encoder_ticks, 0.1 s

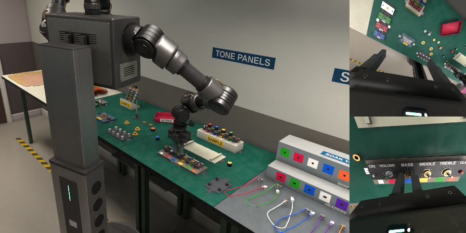R joints 30 50 -76 114 -69 -46 146, 276 -304 46, 0 0 -100, -11 -99 0, 18. L joints 132 35 -133 83 -78 35 130, 564 386 521, 0 0 -100, 0 -100 0, 110. Torso joints 930. Base. Camera -901 -885 778, 82 43 -38, 47 -88 3
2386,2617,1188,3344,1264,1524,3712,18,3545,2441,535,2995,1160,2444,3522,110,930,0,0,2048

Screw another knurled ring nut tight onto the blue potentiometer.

2408,2620,1155,3344,1282,1529,3396,33,3544,2441,535,2996,1160,2443,3523,110,931,0,0,2048
